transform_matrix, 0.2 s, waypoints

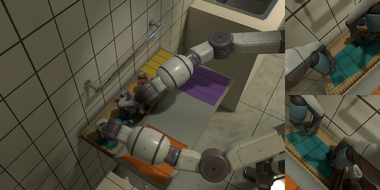R 916 218 29, -1 0 -100, 100 0 -1, 0, tips 21 51 152, 30 69 154, 6 68 153. L 966 383 34, 0 0 -100, -89 45 0, 0, tips 22 -51 151, 30 -70 154, 6 -70 153. Base. Camera 507 987 1278, 24 -58 -78, -94 -35 -2
right matrix: -0.004 1.000 -0.006 0.916 1.000 0.004 0.001 0.218 0.001 -0.006 -1.000 0.029; gripper: 0.000; thumb: 0.021 0.051 0.152; index: 0.030 0.069 0.154; middle: 0.006 0.068 0.153
left matrix: -0.447 -0.895 0.001 0.966 -0.895 0.447 0.002 0.383 -0.002 0.000 -1.000 0.034; gripper: 0.000; thumb: 0.022 -0.051 0.151; index: 0.030 -0.070 0.154; middle: 0.006 -0.070 0.153
base: 0.000 0.000 0.000

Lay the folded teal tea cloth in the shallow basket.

right matrix: -0.004 1.000 -0.006 0.912 1.000 0.004 0.001 0.219 0.001 -0.006 -1.000 0.031; gripper: 0.013; thumb: 0.021 0.041 0.153; index: 0.030 0.075 0.155; middle: 0.006 0.074 0.154
left matrix: -0.447 -0.895 -0.011 0.961 -0.895 0.447 0.006 0.383 0.000 0.013 -1.000 0.032; gripper: 0.017; thumb: 0.022 -0.040 0.153; index: 0.030 -0.077 0.155; middle: 0.006 -0.077 0.155
